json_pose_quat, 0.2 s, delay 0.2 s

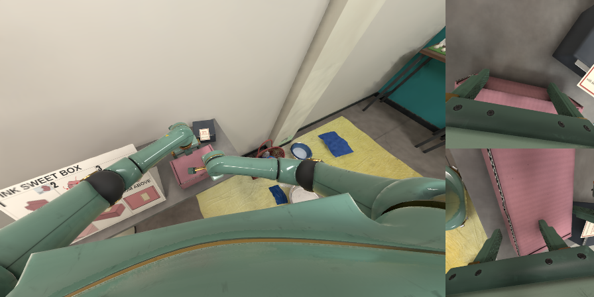R 386 10 885, 37 13 -92, 87 31 39, 70. L 498 109 878, 22 7 -97, 34 -94 1, 110. Base. Head -10 58. Camera 80 7 1530, 53 -10 -84, -17 -98 1
{"right": {"position": [0.386, 0.010, 0.885], "rotation": [0.116, 0.564, 0.801, 0.163], "gripper": 0.070}, "left": {"position": [0.498, 0.109, 0.878], "rotation": [0.015, -0.978, -0.171, -0.116], "gripper": 0.110}, "base": [0.000, 0.000, 0.000], "head": [-0.174, 1.011]}

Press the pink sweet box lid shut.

{"right": {"position": [0.386, 0.010, 0.883], "rotation": [0.115, 0.565, 0.801, 0.162]}, "head": [-0.173, 1.011]}
